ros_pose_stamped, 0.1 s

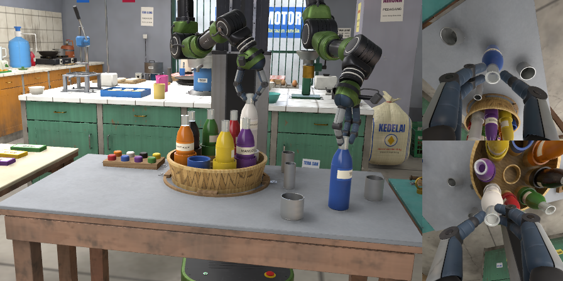R 400 5 1032, 1 -1 -100, -36 -93 1, 15, tips 0 -19 145, 12 12 146, -12 14 146. L 659 241 956, 0 0 -100, 76 -64 0, 23, tips 0 21 145, 12 -19 147, -12 -19 147. Base. Camera 1805 -100 1210, -97 -1 -23, -1 100 1
right_pose: {position: {x: 0.4003, y: 0.0052, z: 1.0319}, orientation: {x: 0.983, y: -0.181, z: 0.003, w: 0.004}}
right_gripper: {position: 0.0148}
right_thumb: {thumb_x: 0.0000, thumb_y: -0.0192, thumb_z: 0.1452}
right_index: {index_x: 0.0115, index_y: 0.0116, index_z: 0.1465}
right_middle: {middle_x: -0.0115, middle_y: 0.0138, middle_z: 0.1457}
left_pose: {position: {x: 0.6595, y: 0.2415, z: 0.9559}, orientation: {x: -0.907, y: -0.422, z: 0.000, w: 0.001}}
left_gripper: {position: 0.0235}
left_thumb: {thumb_x: 0.0000, thumb_y: 0.0214, thumb_z: 0.1452}
left_index: {index_x: 0.0115, index_y: -0.0190, index_z: 0.1467}
left_middle: {middle_x: -0.0115, middle_y: -0.0193, middle_z: 0.1465}
base: {forward: 0.0000, left: 0.0000, turn_left: 0.000}

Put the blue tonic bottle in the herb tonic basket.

right_pose: {position: {x: 0.4002, y: 0.0050, z: 0.9913}, orientation: {x: 0.983, y: -0.181, z: 0.004, w: 0.004}}
right_gripper: {position: 0.0002}
right_thumb: {thumb_x: 0.0000, thumb_y: -0.0054, thumb_z: 0.1406}
right_index: {index_x: 0.0115, index_y: -0.0006, index_z: 0.1416}
right_middle: {middle_x: -0.0115, middle_y: 0.0015, middle_z: 0.1403}
left_pose: {position: {x: 0.6596, y: 0.2418, z: 0.9514}, orientation: {x: -0.907, y: -0.422, z: -0.001, w: 0.001}}
left_gripper: {position: 0.0159}
left_thumb: {thumb_x: 0.0000, thumb_y: 0.0174, thumb_z: 0.1452}
left_index: {index_x: 0.0115, index_y: -0.0140, index_z: 0.1467}
left_middle: {middle_x: -0.0115, middle_y: -0.0143, middle_z: 0.1465}
